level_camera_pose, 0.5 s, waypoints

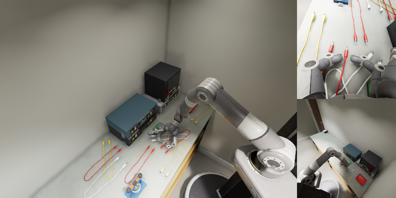R 105 996 606, -50 71 -51, -78 -10 62, 21, tips 0 -23 158, 30 124 157, 0 21 160, -30 124 157. Base. Camera 1017, 0 67 75, 100 1 0
R526749401450571449422490562021t500500500i500500500m500500500r500500500 B500500500

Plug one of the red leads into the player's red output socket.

R525753400449570450424490564020r500499501
